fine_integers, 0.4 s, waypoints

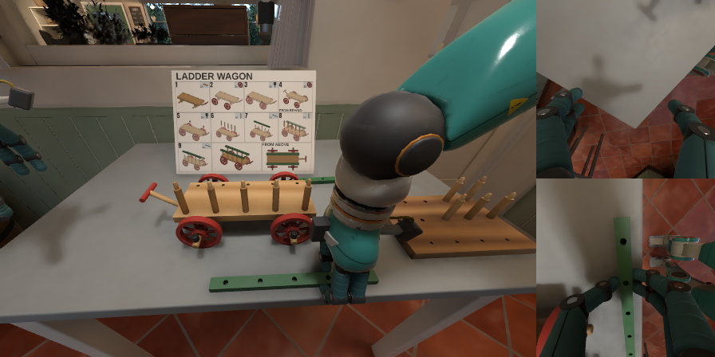R 333 -110 757, 0 1 -100, -100 1 0, 15, tips 0 -16 145, 12 16 146, -12 16 146. L 439 379 881, 1 0 -100, -85 -53 0, 118, tips 0 69 145, 12 -67 147, -12 -67 147. Base. Head -3 36. Camera 196 -5 1051, 81 -4 -58, -5 -100 0
33342,-11020,75698,-22050,22325,59,1496,0,-1587,14533,1152,1608,14648,-1152,1629,14650,43877,37925,88139,-27507,15164,-119,11835,0,6867,14537,1152,-6672,14669,-1151,-6683,14664,0,0,0,-512,6203

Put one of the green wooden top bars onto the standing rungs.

33336,-11003,75712,-22049,22323,61,0,0,-429,14013,1151,735,14321,-1152,755,14322,43873,37921,88129,-27508,15166,-117,11844,0,6834,14545,1151,-6651,14674,-1152,-6661,14669,-2,0,0,-526,6192
